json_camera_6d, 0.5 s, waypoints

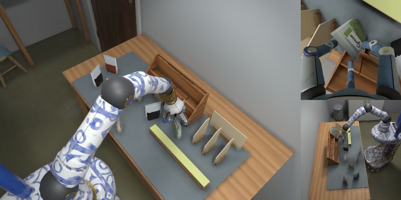R 145 87 1137, 35 58 73, -50 -55 67, 69, tips 0 -45 147, 35 21 147, -36 21 147. Base. Camera 1078, 0 -61 -79
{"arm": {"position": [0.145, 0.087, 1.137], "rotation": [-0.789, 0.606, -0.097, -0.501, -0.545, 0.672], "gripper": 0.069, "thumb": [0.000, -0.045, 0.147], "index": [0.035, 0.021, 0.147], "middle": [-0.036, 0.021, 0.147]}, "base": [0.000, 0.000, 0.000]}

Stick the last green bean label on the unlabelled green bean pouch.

{"arm": {"position": [0.141, 0.107, 1.144], "rotation": [-0.703, 0.578, -0.414, -0.711, -0.547, 0.442], "gripper": 0.027, "thumb": [0.000, -0.022, 0.147], "index": [0.016, 0.010, 0.147], "middle": [-0.016, 0.009, 0.147]}, "base": [0.000, 0.000, 0.000]}
